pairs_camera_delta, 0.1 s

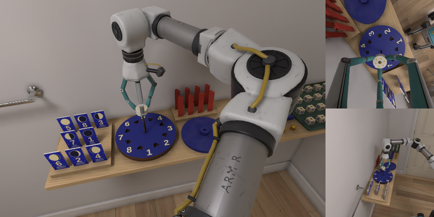R -76 0 703, 4 72 69, -75 48 -45, 37, tips 0 -24 199, 22 13 199, -22 13 199. Base. Camera 592, -7 -77 -64

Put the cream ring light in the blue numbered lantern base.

position x=+3 y=+39 z=+32 grip=-14 thumb thumb_x=+0 thumb_y=+13 thumb_z=-3 index index_x=-18 index_y=-10 index_z=-6 middle middle_x=+18 middle_y=-10 middle_z=-6 | base forward=+0 left=+0 turn_left=+0.0
